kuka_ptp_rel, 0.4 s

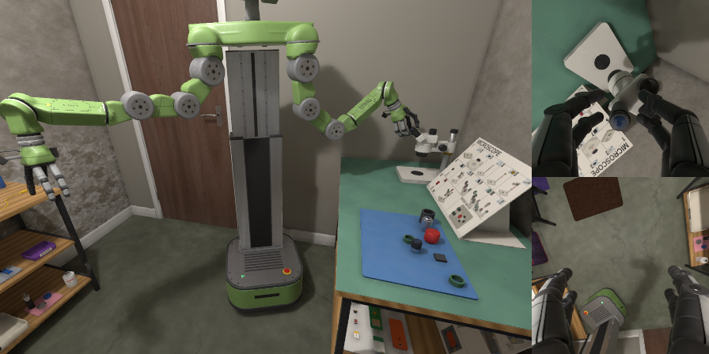R joints 58 44 40 17 147 121 -152, 432 -697 997, 15 2 -99, -58 -81 -10, 126, tips 18 -74 147, 18 74 147, -18 74 147, -18 -74 147. L joints 97 8 31 89 154 111 -13, 51 769 1019, 9 62 -78, -47 72 51, 45, tips 19 31 147, 18 -30 147, -18 -32 147, -18 32 147. Torso joints 739. Base. Camera 1193 -79 1348, -90 9 -42, 11 99 -3

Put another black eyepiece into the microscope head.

R: PTP_REL {A1 0.01, A2 0.07, A3 -0.10, A4 -0.01, A5 0.04, A6 -0.05, A7 0.01}
L: PTP_REL {A1 0.36, A2 -0.88, A3 1.25, A4 1.09, A5 -0.85, A6 2.10, A7 -1.10}
L: GRIP(45.5)
L: SET_middle({middle_x 0.0, middle_y 3.4, middle_z 0.0})
L: SET_ring({ring_x 0.0, ring_y -4.2, ring_z 0.1})
